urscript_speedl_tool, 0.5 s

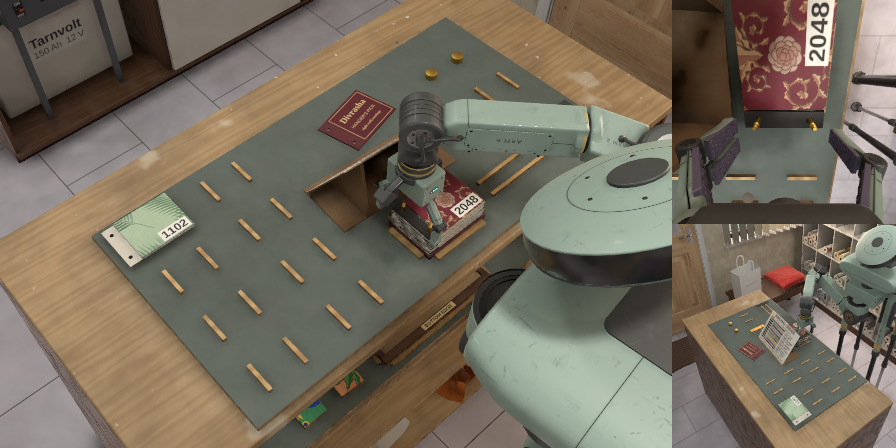R 122 1119 851, 0 100 1, 66 0 -75, 108. Base. Camera 1198, -1 80 60, 100 1 0

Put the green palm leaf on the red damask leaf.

speedl(in_tool([-0.211, -0.060, -0.010, 0.00, 0.00, 0.00]), a=5)
rq_move(26)
set_base([0.000, 0.000, 0.000])
